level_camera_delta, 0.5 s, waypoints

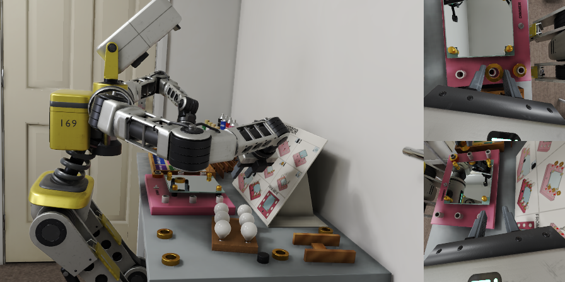R 114 309 1179, -30 73 61, 90 0 44, 35. L -80 340 1415, -3 88 -48, -100 0 5, 38. Base. Camera 430, 2 18 98, 100 -8 0

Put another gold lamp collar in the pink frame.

R500500500 L501519500500502500494 B500500500
